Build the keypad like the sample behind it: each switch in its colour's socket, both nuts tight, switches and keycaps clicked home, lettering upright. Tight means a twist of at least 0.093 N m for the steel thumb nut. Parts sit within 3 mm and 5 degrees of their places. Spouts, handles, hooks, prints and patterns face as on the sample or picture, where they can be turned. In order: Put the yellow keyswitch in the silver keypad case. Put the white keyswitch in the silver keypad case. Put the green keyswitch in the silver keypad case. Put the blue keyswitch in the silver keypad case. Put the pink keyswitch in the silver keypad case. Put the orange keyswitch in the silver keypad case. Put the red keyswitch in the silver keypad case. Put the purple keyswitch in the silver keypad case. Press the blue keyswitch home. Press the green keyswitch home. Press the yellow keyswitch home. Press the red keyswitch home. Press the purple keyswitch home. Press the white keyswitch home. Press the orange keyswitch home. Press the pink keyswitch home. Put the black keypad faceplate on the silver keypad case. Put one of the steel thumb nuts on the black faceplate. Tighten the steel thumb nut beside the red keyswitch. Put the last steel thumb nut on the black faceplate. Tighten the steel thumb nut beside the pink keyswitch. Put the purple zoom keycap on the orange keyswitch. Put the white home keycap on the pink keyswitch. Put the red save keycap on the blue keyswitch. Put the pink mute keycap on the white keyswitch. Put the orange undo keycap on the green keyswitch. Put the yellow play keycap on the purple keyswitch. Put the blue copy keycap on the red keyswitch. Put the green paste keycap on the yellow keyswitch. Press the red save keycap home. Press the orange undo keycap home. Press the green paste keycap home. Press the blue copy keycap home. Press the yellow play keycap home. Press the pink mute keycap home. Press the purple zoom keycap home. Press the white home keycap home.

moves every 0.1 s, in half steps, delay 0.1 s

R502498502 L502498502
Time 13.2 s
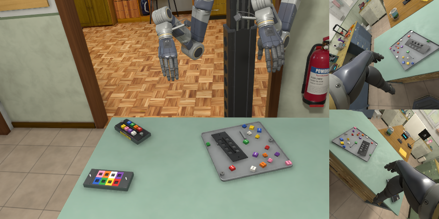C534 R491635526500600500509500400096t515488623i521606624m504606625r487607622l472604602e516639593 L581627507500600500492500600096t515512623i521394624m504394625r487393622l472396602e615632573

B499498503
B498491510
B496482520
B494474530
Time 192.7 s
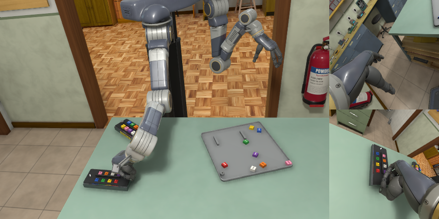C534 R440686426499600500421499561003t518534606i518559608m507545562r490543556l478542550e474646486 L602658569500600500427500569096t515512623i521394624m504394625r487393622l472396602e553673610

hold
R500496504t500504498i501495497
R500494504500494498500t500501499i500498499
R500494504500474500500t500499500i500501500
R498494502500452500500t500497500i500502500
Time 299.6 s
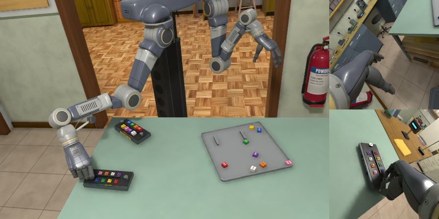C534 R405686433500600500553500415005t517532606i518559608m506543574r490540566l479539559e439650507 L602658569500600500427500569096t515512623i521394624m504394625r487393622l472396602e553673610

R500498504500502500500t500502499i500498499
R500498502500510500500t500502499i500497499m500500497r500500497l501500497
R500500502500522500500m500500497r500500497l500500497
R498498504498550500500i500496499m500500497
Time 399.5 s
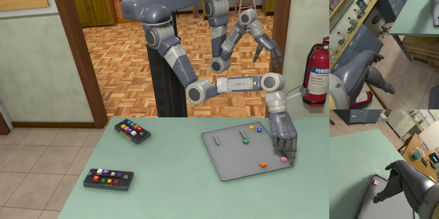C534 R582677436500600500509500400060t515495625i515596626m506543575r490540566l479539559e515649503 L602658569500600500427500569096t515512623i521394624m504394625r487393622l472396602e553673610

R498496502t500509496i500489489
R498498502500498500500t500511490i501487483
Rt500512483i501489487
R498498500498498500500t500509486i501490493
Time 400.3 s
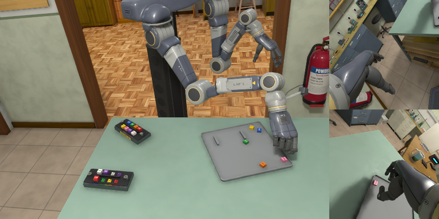C534 R582677436500600500511500401018t517522607i517567608m506543575r490540566l479539559e515650503 L602658569500600500427500569096t515512623i521394624m504394625r487393622l472396602e553673610

Rt500498499i501498499m500500499r500500499
Rt500496500i500497500r500500499
R498498502500498500500t500501500r500500499
Rr500500501
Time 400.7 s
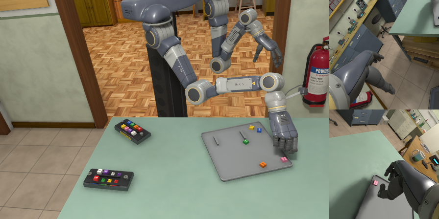C534 R582677436500600500512500401017t517523606i518565608m506543574r490540566l479539559e515650502 L602658569500600500427500569096t515512623i521394624m504394625r487393622l472396602e553673610

R498500502500498500500t500505500m500500501
Rt500501500
R500498502500498498500t501502499i501497499m500500499r500500499
Rt501502500i500500499m500501500r500500499
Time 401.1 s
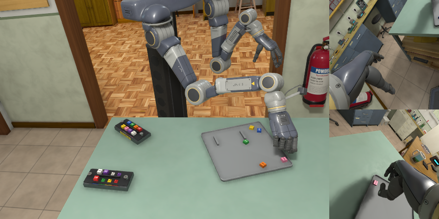C534 R582677436500600500514500401012t517527607i517565608m506543574r490540566l479539559e514650503 L602658569500600500427500569096t515512623i521394624m504394625r487393622l472396602e553673610

R498498502500498500500t500502499i500498499
Rt500501500i500501500
R498498502500498500500
hold
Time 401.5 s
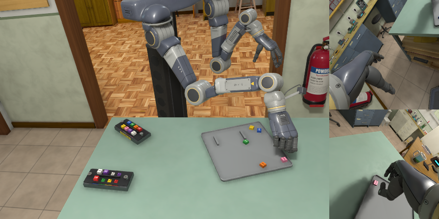C534 R582677436500600500515500401010t517529606i518564607m506544574r490540566l479539559e514650503 L602658569500600500427500569096t515512623i521394624m504394625r487393622l472396602e553673610

R498502500500498500500
R498508500
R498526502500498500500
R500540502
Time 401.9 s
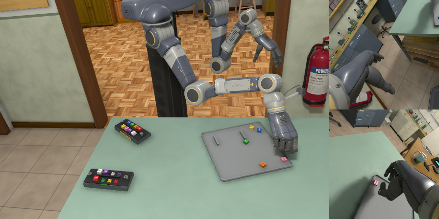C534 R582678436500600500517500401010t517529606i518564607m506544574r490540566l479539559e513651503 L602658569500600500427500569096t515512623i521394624m504394625r487393622l472396602e553673610

R500536502
R498524502
R498510502
hold
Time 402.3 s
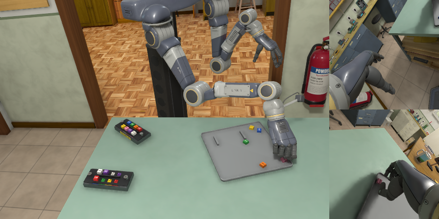C534 R582686436500600500517500401010t517529606i518564607m506544574r490540566l479539559e512653504 L602658569500600500427500569096t515512623i521394624m504394625r487393622l472396602e553673610

hold
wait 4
R500504500500496500500
R500508500500492500500
R500518500500492500500e490502497
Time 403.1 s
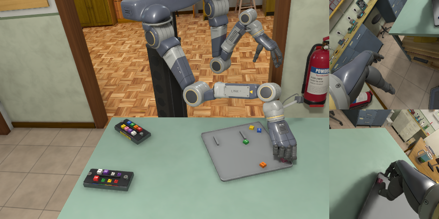C534 R582687436500600500520500402010t517529606i518564607m506544574r490540566l479539559e512653504 L602658569500600500427500569096t515512623i521394624m504394625r487393622l472396602e553673610

R500524500
R498520502500498500500
R498510502
hold
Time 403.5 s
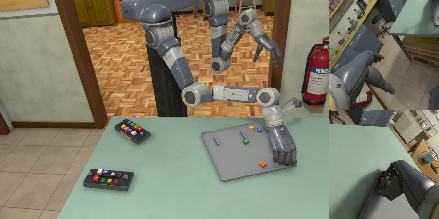C534 R582691436500600500522500403010t517529606i518564607m506544574r490540566l479539559e511654504 L602658569500600500427500569096t515512623i521394624m504394625r487393622l472396602e553673610

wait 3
Rt500504500i500496500
Rt500505500
Ri500496500
Ri500495500
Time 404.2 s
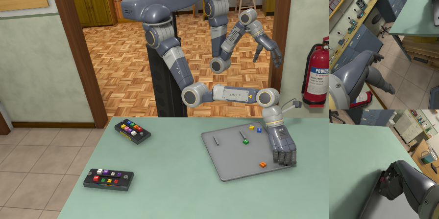C534 R582691436500600500522500403004t518533606i518561608m506544574r490540566l479539559e511654504 L602658569500600500427500569096t515512623i521394624m504394625r487393622l472396602e553673610

Rt500499500i500499500
R498500502t500500499i500498499m500500499
Rt501503497i501496497m500500497r500500497l500500498
Rt501504497i501495497
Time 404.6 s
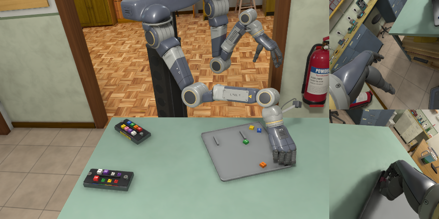C534 R582691436500600500522500403005t518532606i518560608m506544573r490540565l479539559e510654504 L602658569500600500427500569096t515512623i521394624m504394625r487393622l472396602e553673610

Rm500500497r500500497l501500497
Rt500506498i501493498m500500497r500500497
Ri501493497m500500497r500500497l501500498
Rm500500497r500500497l500500498
